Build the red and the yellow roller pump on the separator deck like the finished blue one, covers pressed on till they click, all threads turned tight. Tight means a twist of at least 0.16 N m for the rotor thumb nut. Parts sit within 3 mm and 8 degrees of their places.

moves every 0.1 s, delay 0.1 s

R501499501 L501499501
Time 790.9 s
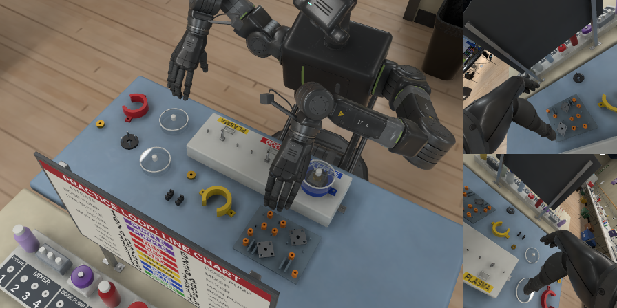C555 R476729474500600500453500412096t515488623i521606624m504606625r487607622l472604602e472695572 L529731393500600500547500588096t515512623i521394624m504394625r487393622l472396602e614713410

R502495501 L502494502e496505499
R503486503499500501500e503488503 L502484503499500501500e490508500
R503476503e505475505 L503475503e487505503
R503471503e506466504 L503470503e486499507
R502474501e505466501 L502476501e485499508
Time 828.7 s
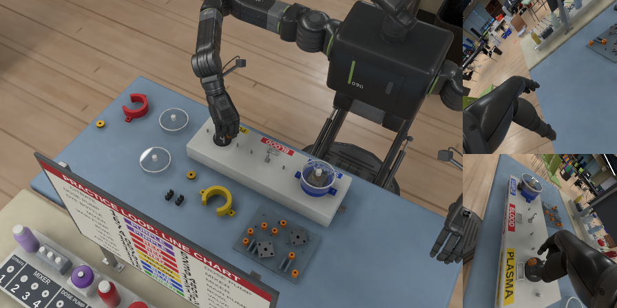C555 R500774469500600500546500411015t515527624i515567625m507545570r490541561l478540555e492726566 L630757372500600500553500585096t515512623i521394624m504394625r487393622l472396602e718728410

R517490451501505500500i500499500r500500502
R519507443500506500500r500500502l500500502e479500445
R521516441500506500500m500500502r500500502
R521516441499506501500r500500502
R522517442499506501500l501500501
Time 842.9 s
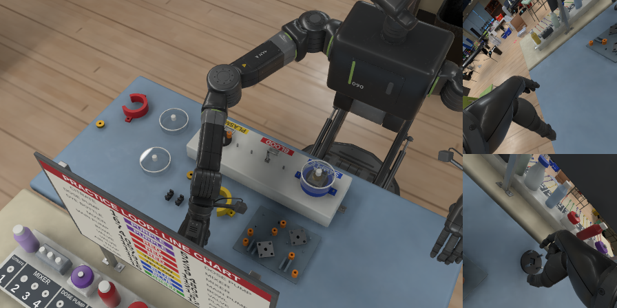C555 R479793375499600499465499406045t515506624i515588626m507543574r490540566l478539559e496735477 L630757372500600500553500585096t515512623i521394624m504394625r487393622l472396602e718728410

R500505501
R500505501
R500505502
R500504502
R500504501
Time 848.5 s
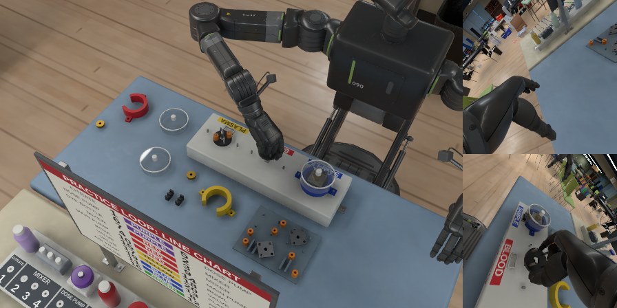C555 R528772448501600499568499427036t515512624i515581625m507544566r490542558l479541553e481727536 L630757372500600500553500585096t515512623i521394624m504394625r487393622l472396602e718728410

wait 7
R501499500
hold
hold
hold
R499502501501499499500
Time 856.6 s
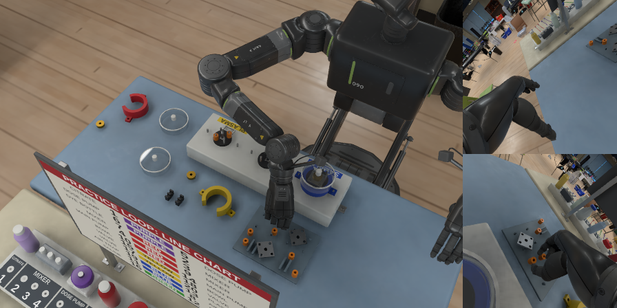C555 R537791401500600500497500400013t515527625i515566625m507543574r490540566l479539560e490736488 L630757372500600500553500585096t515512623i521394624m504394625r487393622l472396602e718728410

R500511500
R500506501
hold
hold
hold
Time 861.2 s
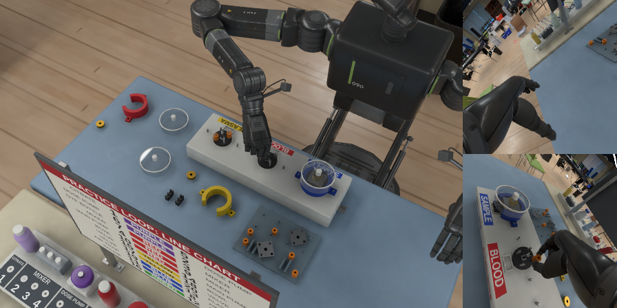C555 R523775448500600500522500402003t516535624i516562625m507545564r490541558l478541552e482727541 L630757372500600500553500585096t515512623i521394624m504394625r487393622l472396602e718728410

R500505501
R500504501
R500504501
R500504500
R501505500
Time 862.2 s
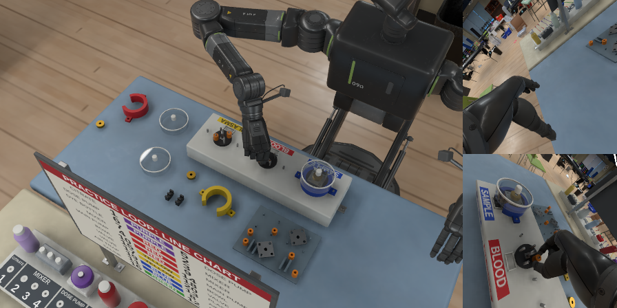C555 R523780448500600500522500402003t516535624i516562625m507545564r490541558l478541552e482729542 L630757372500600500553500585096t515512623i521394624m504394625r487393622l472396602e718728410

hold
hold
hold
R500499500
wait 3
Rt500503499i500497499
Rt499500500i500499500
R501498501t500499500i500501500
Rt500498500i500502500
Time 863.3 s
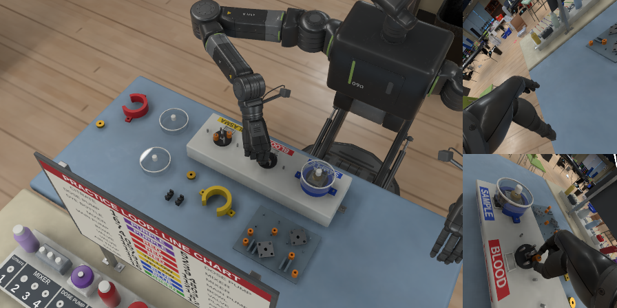C555 R523780448500600500522500402004t516535624i515562625m507545564r490541558l478541552e482729541 L630757372500600500553500585096t515512623i521394624m504394625r487393622l472396602e718728410

Rt501498500i500502500
R500497500t501497500i500503500
R500489499t500495500i500503500m500500502r500500502l500500502e499493500
R500480496t499495500m500501504r500500504l501498503
R503476484m500500506r500499503l501497503
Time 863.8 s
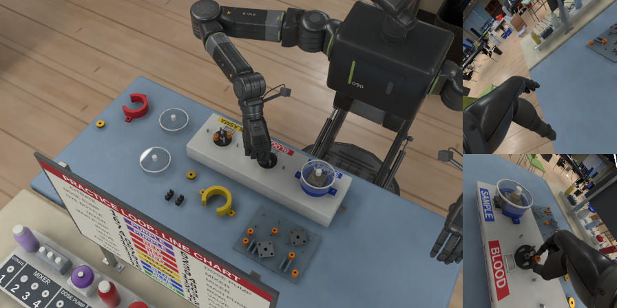C555 R523779447500600500522500402010t516531624i516566625m507545564r490541558l478541553e482728541 L630757372500600500553500585096t515512623i521394624m504394625r487393622l472396602e718728410

R505478468500499500500r500500502l501498503
R507492455r500500502l500500502
R508507448m499500502r500500502l500500502
R509518447m499500502r500500502
R509521447r500500502l501500502e506508447
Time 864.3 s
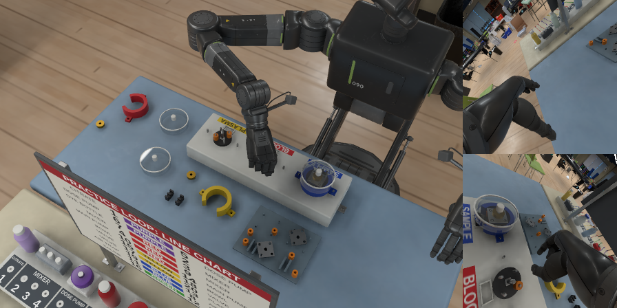C555 R525773430500600500523500403014t515527624i516567625m507545570r490541563l478539557e481727522 L630757372500600500553500585096t515512623i521394624m504394625r487393622l472396602e718728410

R508522448i499500500m500500502r500500502e510508449
R508521449r500500502e513510451
R507519453l500501501e515511456
R506518460m500499501e515510463
R504516473
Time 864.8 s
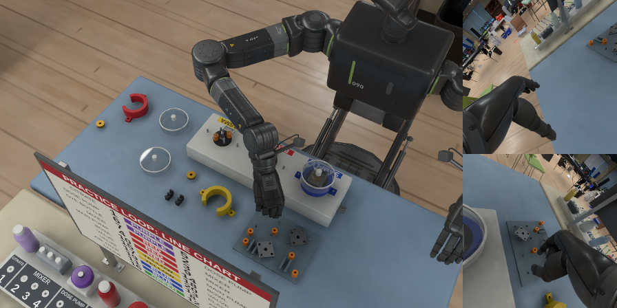C555 R530784403500600501523501403014t515527624i515567625m506544573r490541565l479539559e486731495 L630757372500600500553500585096t515512623i521394624m504394625r487393622l472396602e718728410

R502517486m500499501
R500511496m500500501
hold
hold
hold
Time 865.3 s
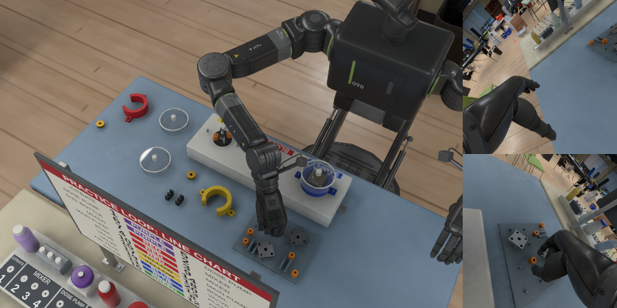C555 R531790395500600500523500403013t515527624i515567625m506543574r490541566l479539560e490734488 L630757372500600500553500585096t515512623i521394624m504394625r487393622l472396602e718728410

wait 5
R499498501
hold
hold
hold
R501505500
R502511499
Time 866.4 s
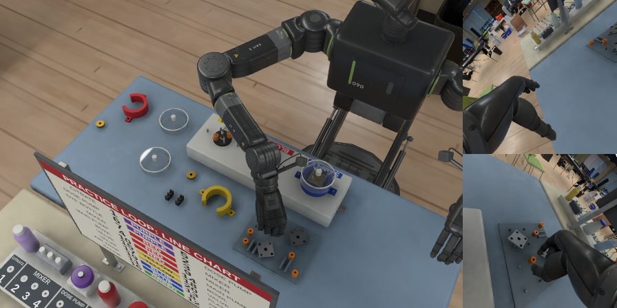C555 R531790395500600500523500403013t515527624i515567625m506543574r490541566l479539560e489734489 L630757372500600500553500585096t515512623i521394624m504394625r487393622l472396602e718728410

R501514500
R500511500
R500506501
hold
hold
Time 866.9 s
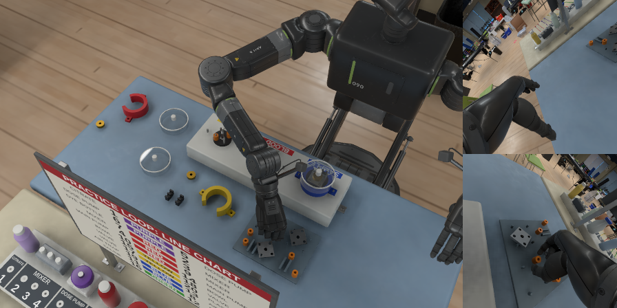C555 R531795394500600500523500403013t515527624i515567625m506543574r490541566l479539560e490738488 L630757372500600500553500585096t515512623i521394624m504394625r487393622l472396602e718728410

Rt500502500i500498500
Rt500504500i500496500
Rt500504500i500495500
Rt500504500i501495500
Rt500504500i501495500
Rt500504500i501495500
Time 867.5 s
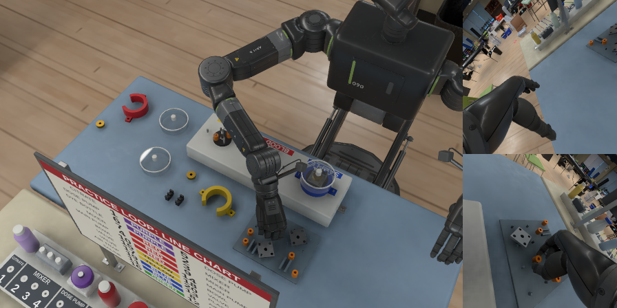C555 R531795394500600500523500403006t515532624i516562625m506543574r490541566l479539560e490737488 L630757372500600500553500585096t515512623i521394624m504394625r487393622l472396602e718728410

Rt499500500i500499500
Rt500504498i500495498m500500499r500500499l500500499
Rt501507498i501493498m500500497r500500497l500500497
Ri501494498l501500497
Rt501507498i501494498m500500497r500500497
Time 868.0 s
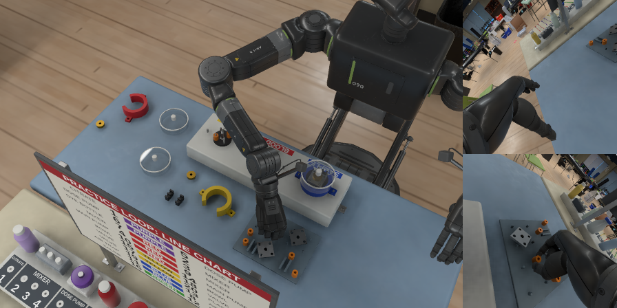C555 R531795394500600500523500403004t515533624i516560625m506544573r490541564l478539558e490737488 L630757372500600500553500585096t515512623i521394624m504394625r487393622l472396602e718728410

Rm500500497r500500497l501501498
Rt500505499i500496499m500500497l500500498
Rt500504499i500497499m500500497r500501498l500500498
R500493502l500500499
R500483503t501504499
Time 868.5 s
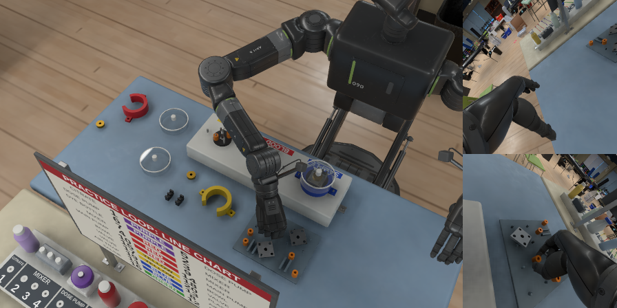C555 R531795395500600500523500403004t515533624i516560625m506544568r490541560l479540555e490737488 L630757372500600500553500585096t515512623i521394624m504394625r487393622l472396602e718728410

R500474512500498500500
R501471527500496500500
R501470541500494500500e485483532
R501470550500493500500e485483539
R502471554500492500500e486485544
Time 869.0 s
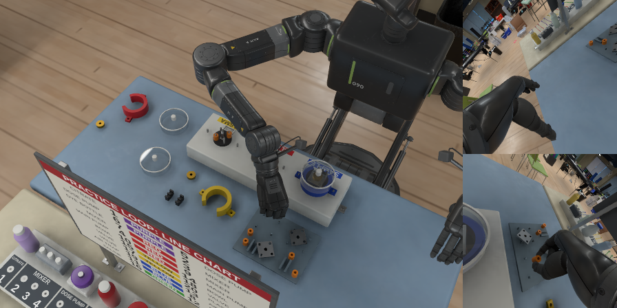C555 R532782406499600500529500404004t515533624i516560625m506544568r490541560l479540554e486732496 L630757372500600500553500585096t515512623i521394624m504394625r487393622l472396602e718728410

R503474556500492499500t501505499i501495499e489489546
R503478557501492499500i501494499m500500499e492491547
R502480558501492500500t501506498r500501499l500501499e495492550
R502485555501492500500t500507498i501493498m500500498r500501498e498495549
R502492551501492499500l500501498e501498547
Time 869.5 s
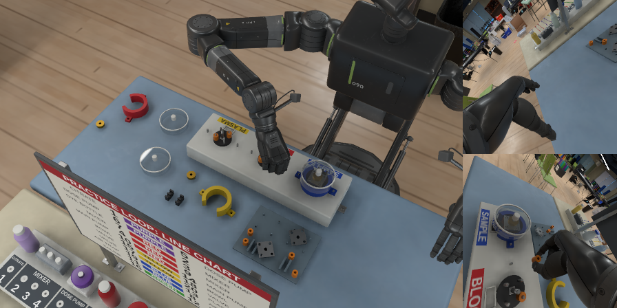C555 R533770435499600499541499409004t516533624i516560626m507544567r490542559l478540554e481726520 L630757372500600500553500585096t515512623i521394624m504394625r487393622l472396602e718728410

R502502540501494499500m500501498
R501510526501496500500i501493498r500500499
R501511514t501506499i501494499
Rt501504499i500496499m500500501r500500501l501500501
Rm500499502
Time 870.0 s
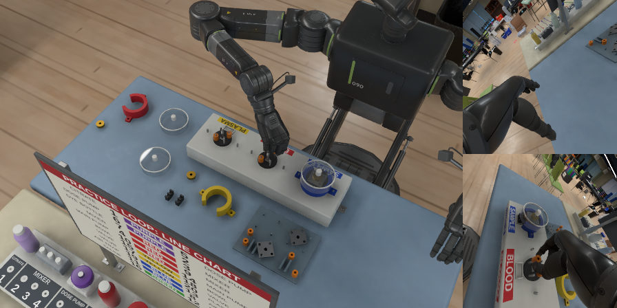C555 R534773450500600500548500412004t515533624i516560626m507545565r490542558l478541552e482726537 L630757372500600500553500585096t515512623i521394624m504394625r487393622l472396602e718728410

Rr500499502l501499502
R500500501m500499502
hold
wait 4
R501499500
hold
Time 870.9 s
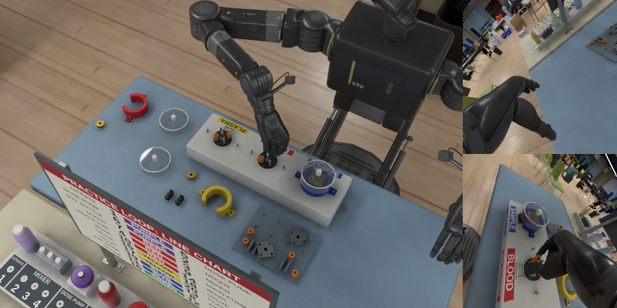C555 R534773450500600500548500412004t515533624i515560626m507543567r490541560l479540554e482727537 L630757372500600500553500585096t515512623i521394624m504394625r487393622l472396602e718728410

hold
hold
R499501501
R498503501
R498504501
R499505501
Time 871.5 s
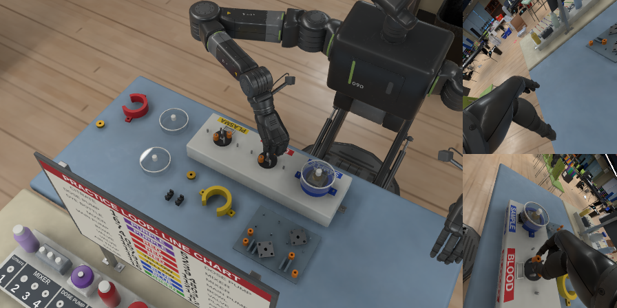C555 R534774449500600500548500412004t515533624i515560626m507543567r490541560l479540554e482727537 L630757372500600500553500585096t515512623i521394624m504394625r487393622l472396602e718728410

R500505501
R500505501
R500505501
R500505501
R500505501
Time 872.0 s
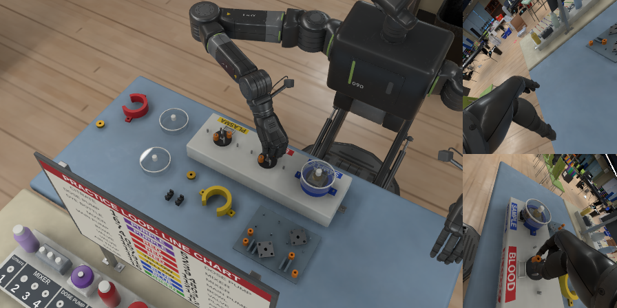C555 R533777450500600500548500412004t515533624i515560626m507543567r490541560l479540554e482728538 L630757372500600500553500585096t515512623i521394624m504394625r487393622l472396602e718728410

R500505500
R500505500
R500506501
R500505501
hold
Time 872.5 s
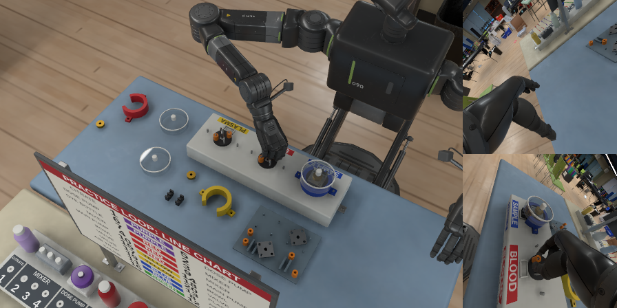C555 R533780450500600500548500412004t515533624i515560626m507543567r490541560l479540554e482729537 L630757372500600500553500585096t515512623i521394624m504394625r487393622l472396602e718728410

hold
R500499501t500503499i500497499
Rt500501500i500499500
R500498501t500499500i500501500
Rt500499500i500501500
Rt500498500i500502500
R500497500t500497500i499503500
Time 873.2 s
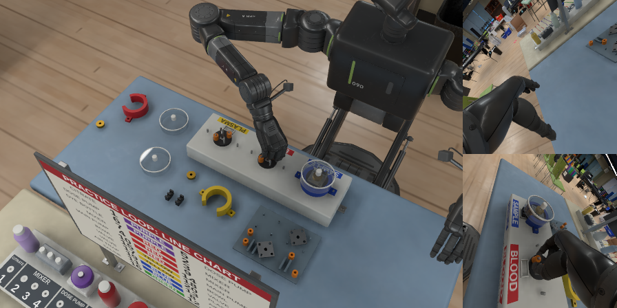C555 R533780450500600500548500412006t515532624i516561626m507544568r490541560l479540554e482729538 L630757372500600500553500585096t515512623i521394624m504394625r487393622l472396602e718728410

R500488500t500495500i499506500m500500501r500500501l500500501
R499478497500499500500m500500502r500500502l500500502
R495472484500495500500t500498500i500503500l500500503
R489475469500491500500m500500502r500500502
R485491455500488500500m500500502r500500502e497497458
